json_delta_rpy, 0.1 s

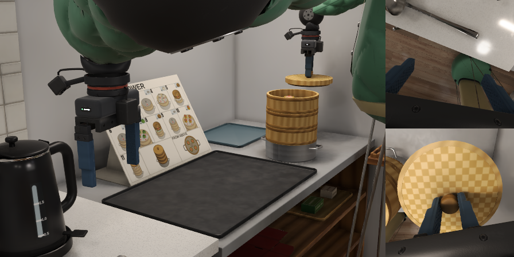R 479 -818 257, 0 0 -100, 9 -100 0, 26. L 481 406 265, 0 0 -100, 0 -100 0, 110. Base. Camera 2 1055 529, 44 -86 -25, -89 -45 -1

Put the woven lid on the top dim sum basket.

{"right": {"position": {"x": -0.3, "y": 24.9, "z": 8.1}, "rotation": {"roll": 0.0, "pitch": 0.0, "yaw": -0.6}, "grip": 0.00}}
